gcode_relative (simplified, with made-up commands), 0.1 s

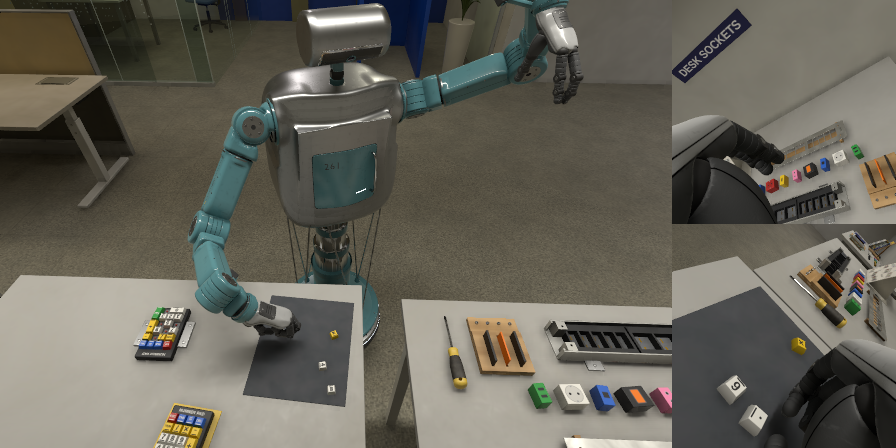R 465 -303 26, 0 -1 -100, 35 94 -1, 9, tips 17 29 107, 17 65 108, 6 43 74. L 397 320 530, 0 0 -100, -100 0 0, 96, tips 15 12 123, 21 -106 124, 4 -106 125. Base. Camera 939 -332 819, -69 26 -68, 35 94 0

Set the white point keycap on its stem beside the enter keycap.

T1 G91 G1 X0.6 Y0.4 Z0.2 A0.0 B0.0 C0.0 S9.7
